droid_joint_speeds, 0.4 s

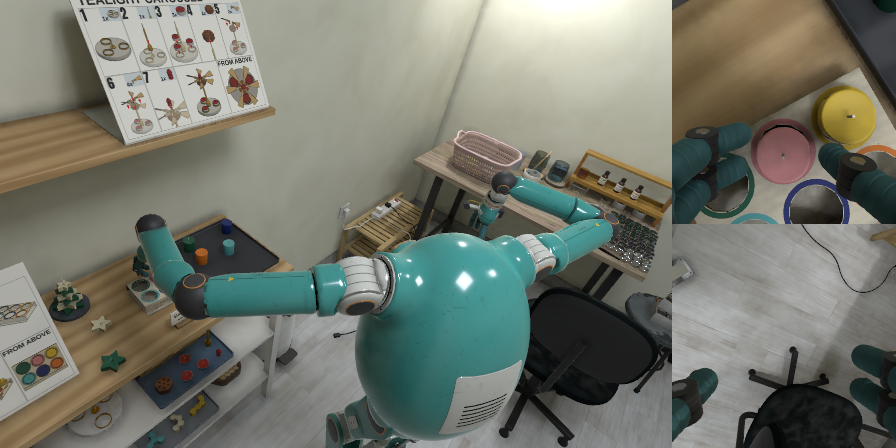R joints 15 93 7 137 91 -95 82, 306 -368 998, 14 -9 -99, 85 -51 16, 84, tips 0 -51 145, 12 50 146, -12 50 146. L joints 25 81 -19 70 -92 64 -106, 467 628 861, 34 -1 -94, -9 -100 -2, 43, tips 0 31 145, 12 -28 146, -12 -30 146. Torso joints 476. Base. Camera -515 613 1807, 70 -38 -60, -35 -92 17

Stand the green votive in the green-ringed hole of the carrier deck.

[0.01, 0.00, -0.01, 0.00, 0.00, 0.00, 0.00, 0.34, 0.000, 0.000, 0.000, 0.000, 0.000, 0.000, 0.000, 0.000, 0.000, 0.36, -0.06, -0.05, -0.02, -0.06, 0.14, 0.23, 0.51, 0.000, 0.010, 0.000, 0.000, -0.011, 0.000, 0.000, -0.008, 0.000, 0.000, 0.000, 0.000, 0.000]
